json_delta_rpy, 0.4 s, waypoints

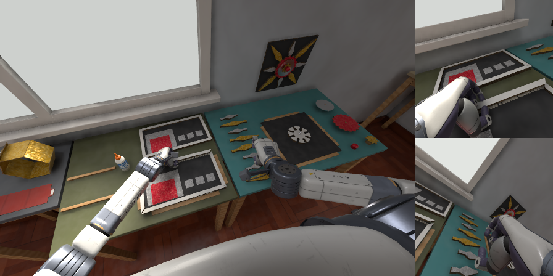R 418 -309 172, 41 -11 -91, 88 -23 42, 15, tips 17 26 106, 17 68 108, 7 43 74, -10 41 66, -21 39 59. L 575 -10 17, 4 -45 -89, -100 -1 -4, 3, tips 18 -33 106, 18 -59 108, 7 -43 69, -10 -41 62, -22 -40 55. Base. Camera 122 -23 726, 59 -19 -78, -30 -95 0

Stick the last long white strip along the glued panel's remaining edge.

{"right": {"position": {"x": 0.0, "y": -0.1, "z": 0.0}, "thumb": {"thumb_x": 0.0, "thumb_y": 0.1, "thumb_z": 0.0}, "index": {"index_x": -0.2, "index_y": 0.8, "index_z": 0.0}, "middle": {"middle_x": 0.0, "middle_y": 0.0, "middle_z": -0.3}, "ring": {"ring_x": 0.0, "ring_y": -0.1, "ring_z": -0.4}, "little": {"little_x": 0.2, "little_y": 0.0, "little_z": 0.0}}, "left": {"position": {"x": -3.3, "y": -0.2, "z": -11.7}, "grip": 0.00, "thumb": {"thumb_x": 0.0, "thumb_y": -1.7, "thumb_z": -1.0}, "index": {"index_x": 0.3, "index_y": 3.1, "index_z": -1.4}, "middle": {"middle_x": -0.1, "middle_y": 0.0, "middle_z": -0.1}, "ring": {"ring_x": -0.2, "ring_y": -0.2, "ring_z": -0.1}, "little": {"little_x": 0.4, "little_y": 0.0, "little_z": -0.1}}, "base": {"forward": 0.0, "left": 0.2, "turn_left": 0.0}}
